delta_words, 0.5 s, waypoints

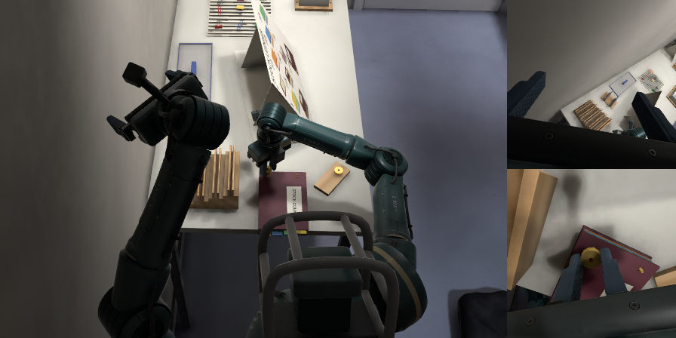R 58 1261 923, -1 100 0, 79 1 61, 24. L -166 680 633, -51 52 68, 72 -17 67, 110. Base. Camera 1331, 1 81 59, 100 -1 0

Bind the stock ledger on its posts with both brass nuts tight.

R right 2 down 7 tipaway 0 close 23 L right 0 B500500500
